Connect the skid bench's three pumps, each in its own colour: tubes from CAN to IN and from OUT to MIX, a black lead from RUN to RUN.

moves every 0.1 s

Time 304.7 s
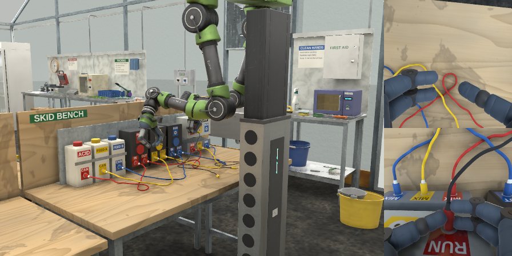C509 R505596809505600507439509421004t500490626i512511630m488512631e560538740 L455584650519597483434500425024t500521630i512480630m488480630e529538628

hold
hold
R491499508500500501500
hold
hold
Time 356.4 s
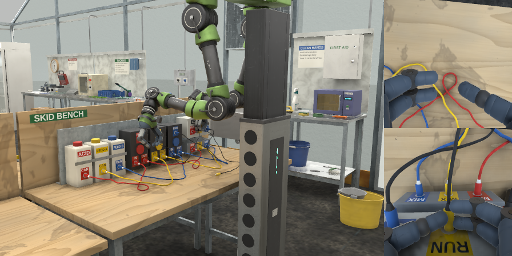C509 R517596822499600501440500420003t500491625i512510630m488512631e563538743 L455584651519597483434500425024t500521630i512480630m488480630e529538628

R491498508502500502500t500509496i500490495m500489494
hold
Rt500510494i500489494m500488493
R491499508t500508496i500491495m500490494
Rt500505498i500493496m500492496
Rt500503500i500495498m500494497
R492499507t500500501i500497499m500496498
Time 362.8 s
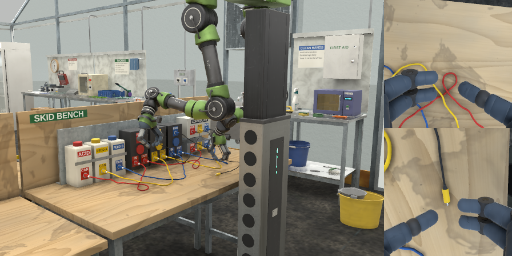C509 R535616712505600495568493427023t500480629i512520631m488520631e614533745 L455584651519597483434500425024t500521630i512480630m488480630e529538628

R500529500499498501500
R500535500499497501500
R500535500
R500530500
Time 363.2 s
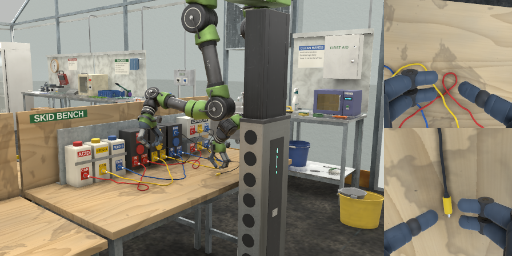C509 R535628712504600494570493429023t500480629i512520631m488520631e612534743 L455584651519597483434500425024t500521630i512480630m488480630e529538628

R501522500
R500514499
hold
hold
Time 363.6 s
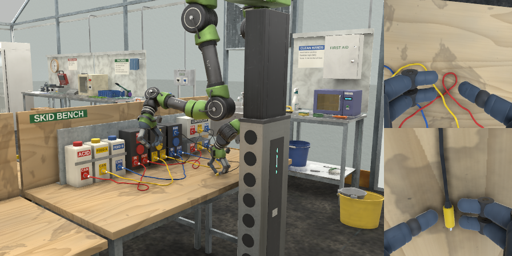C509 R535634712504600494570493429023t500480629i512520631m488520631e610535742 L455584651519597483434500425024t500521630i512480630m488480630e529538628

R501500500
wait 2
R500501500t500504501i500495500m500495500
R500502500
R500505500t500505501i500495500m500495500
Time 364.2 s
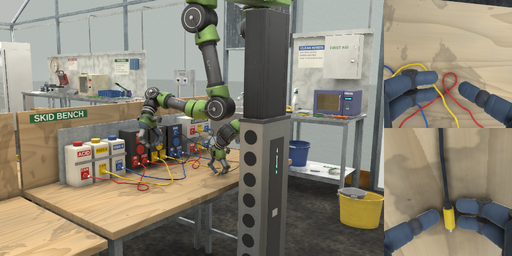C509 R535634712504600494570493429018t500482630i512517631m488517631e609535742 L455584651519597483434500425024t500521630i512480630m488480630e529538628

R501507500t500505500i500494500m500495500
R501506500t500505500i500494500m500495500
Rt500504501i500494500m500495500
Rt500499501i500499500m500499500
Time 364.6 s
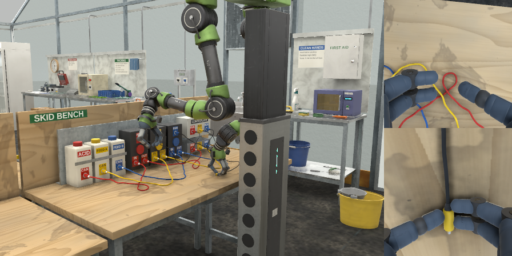C509 R534635712504600494570493429007t500488628i512512631m488513631e609535741 L454584651519597483434500425024t500521630i512480630m488480630e529538628

Rt500504498i500495497m500495497
Rt500510493i500491494m500491494
Rt500514490i500488492m500487492
Ri500488493
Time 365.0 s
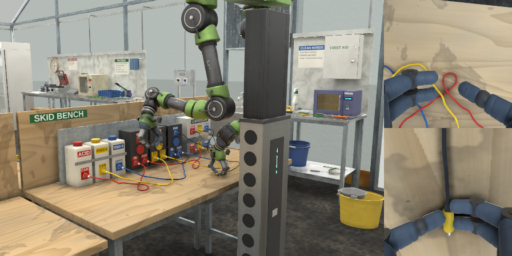C509 R535636712504600494570493429005t500489626i512510630m488512630e609535741 L455585651519597483434500425024t500521630i512480630m488480630e529538628

Rm500488494
Rt500512493
R501502500
hold
R501501500
R501495500
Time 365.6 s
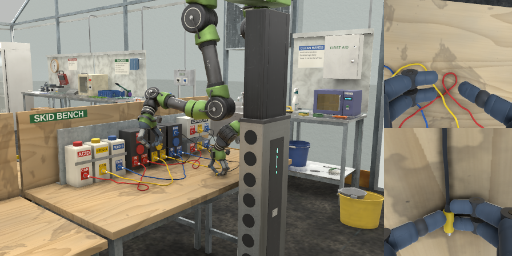C509 R535636712504600494570493429004t500490626i512510630m488512630e609535741 L455584651519597483434500425024t500521630i512480630m488480630e529538628

R500485500
R497467501500502499500
R492451503500505499500
R485444506500512500500
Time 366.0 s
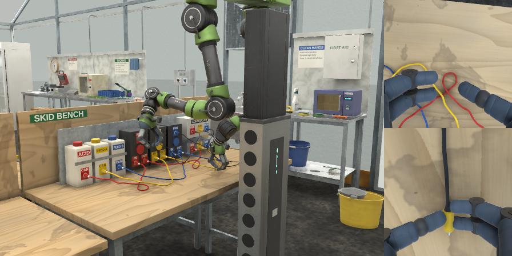C509 R534626713504600493568492427004t500490626i512510630m488511630e612534742 L455584651519597483434500425024t500521630i512480630m488480630e529538628

R477444509500520500500
R469449513500528499500
R462455516499534499500
R456464518499537500500
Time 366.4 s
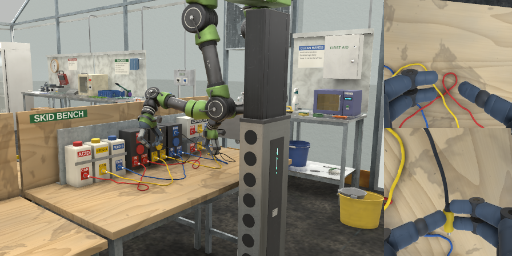C509 R524608717503600491543491410004t500490626i512510630m488511630e610536735 L455584651519597483434500425024t500521630i512480630m488480630e529538628

R453473520499538500500
R450483521500539501500
R449490522500539501500
R447493523499539502500
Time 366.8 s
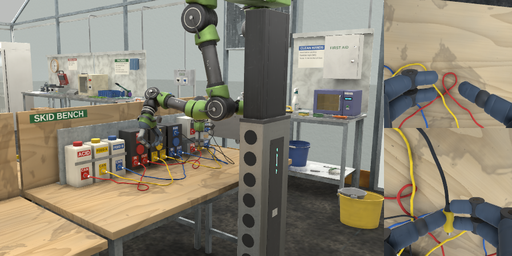C509 R506600724497599490497490401004t500490626i512510630m488511630e592541726 L454584651519597483434500425024t500521630i512480630m488480630e529538628

R446493523499538502500
R445490524499536502500
R446486524499533502500
R447484526499526502500
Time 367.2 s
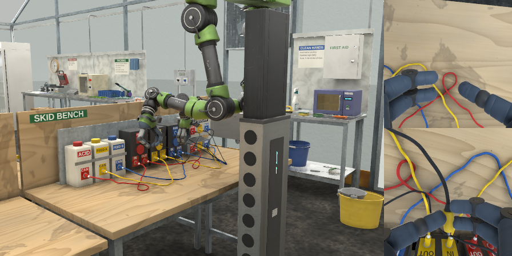C509 R486597733490599491455487412004t500490626i512510630m488511630e570541724 L454585651519597483434500425024t500521630i512480630m488480630e529538628

R449484528500519501500
R455489528500510500500
R462494527500504498500
R472498522500501497500
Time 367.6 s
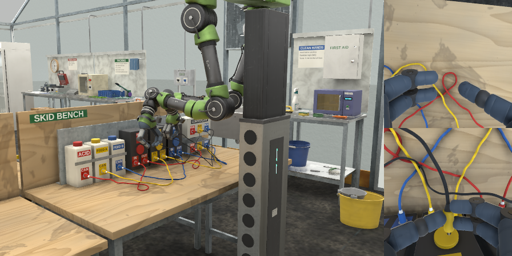C509 R469593743489599492440487421004t500490626i512510630m488511630e551537726 L454585651519597483434500425024t500521630i512480630m488480630e529538628

R480499516500500496500
R490499509500500497500
hold
hold
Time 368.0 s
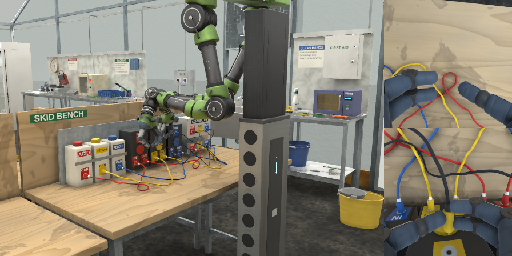C509 R464593747493599492440489421004t500490626i512510630m488511630e543534728 L454585651519597483434500425024t500521630i512480630m488480630e529538628

hold
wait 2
R502500500
hold
hold
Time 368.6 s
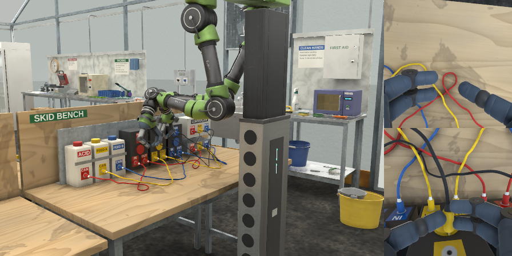C509 R464593747493599492440489421004t500490626i512510630m488511630e543534728 L454585651519597483434500425024t500521630i512480630m488480630e529538628

hold
R497498504
R492498508499499500500
R487498512
R487499513
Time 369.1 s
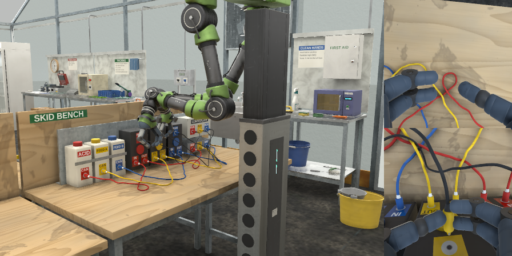C509 R462593749493599491440489421004t500490626i512510630m488511630e540532729 L454585651519597483434500425024t500521630i512480630m488480630e529538628

R488498511
R491498508
R495499505
hold
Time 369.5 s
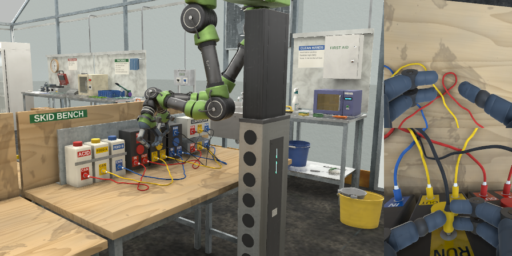C509 R458593752494599491440489421004t500490626i512510630m488511630e536530731 L454585651519597483434500425024t500521630i512480630m488480630e529538628

hold
R500499501
hold
R499499501
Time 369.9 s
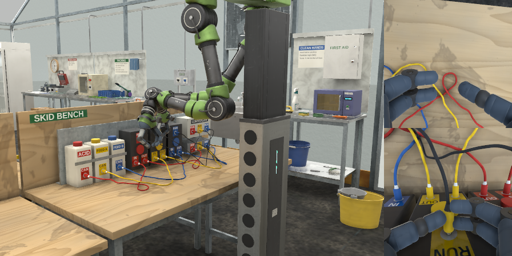C509 R458593752493599491440489421004t500490626i512510630m488511630e536530731 L454585651519597483434500425024t500521630i512480630m488480630e529538628

R497498504
R493498506
R491498508
R490498509
